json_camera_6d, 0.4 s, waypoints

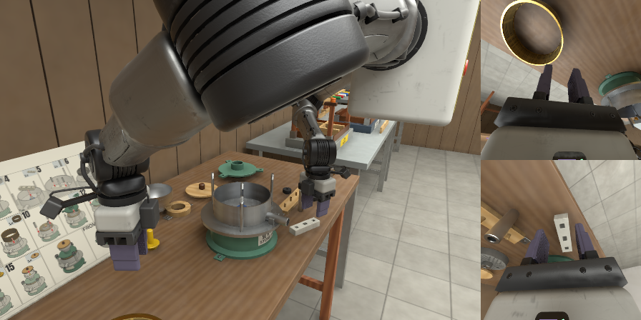R 219 141 936, -1 94 34, 57 29 -77, 47. L -175 152 508, 0 94 34, 1 -34 94, 30. Base. Camera 505, 1 -94 -34
{"right": {"position": [0.219, 0.141, 0.936], "rotation": [0.822, -0.186, 0.538, 0.569, 0.285, -0.771], "gripper": 0.047}, "left": {"position": [-0.175, 0.152, 0.508], "rotation": [-1.000, -0.006, 0.011, 0.012, -0.335, 0.942], "gripper": 0.030}, "base": [0.000, 0.000, 0.000]}

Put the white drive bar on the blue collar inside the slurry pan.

{"right": {"position": [0.219, 0.160, 0.941], "rotation": [0.827, -0.184, 0.531, 0.562, 0.287, -0.776], "gripper": 0.048}, "left": {"position": [-0.175, 0.152, 0.509], "rotation": [-1.000, -0.005, 0.009, 0.010, -0.335, 0.942], "gripper": 0.030}, "base": [0.000, 0.000, 0.000]}
